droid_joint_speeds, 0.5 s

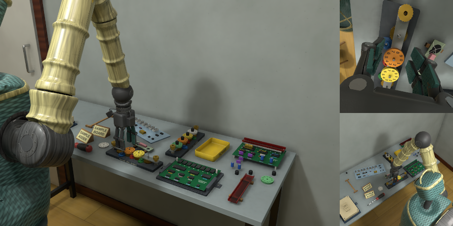R joints 153 -2 7 133 -4 -19 -68, 534 -165 70, 1 0 -100, 98 -19 1, 55. Torso joints 546. Base. Camera -483 -908 715, 82 43 -38, 46 -89 0

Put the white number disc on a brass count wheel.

[0.07, -0.32, 0.27, -0.18, 0.48, -0.18, 0.64, 0.41, 0.000, 0.000, 0.000, 0.000]
